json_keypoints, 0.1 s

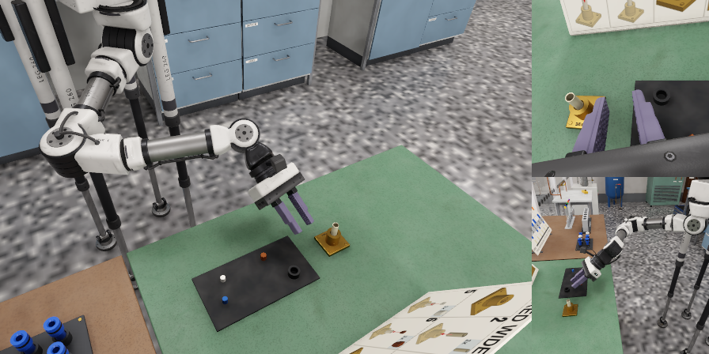R 864 -3 891, 81 -1 -59, -2 -100 0, 28. Camera 1162 -434 1496, -51 54 -68, 71 70 3
{"arm": {"points": [766.6, -2.1, 961.0, 864.1, 20.4, 890.6, 863.4, -27.3, 890.5]}}

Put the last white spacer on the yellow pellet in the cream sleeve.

{"arm": {"points": [749.8, -40.3, 956.2, 847.5, -25.4, 884.0, 843.0, -72.9, 883.9]}}
